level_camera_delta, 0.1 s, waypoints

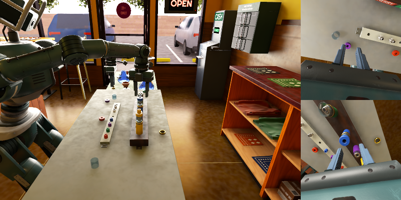R -39 340 861, 0 100 0, 96 0 -28, 45. L -234 378 1123, 0 100 0, 3 0 -100, 28. Base. Camera 506, 1 40 92, 100 -2 0

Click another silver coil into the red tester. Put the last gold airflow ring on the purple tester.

R516486441500479500500 L484522439500501499500 B500500500
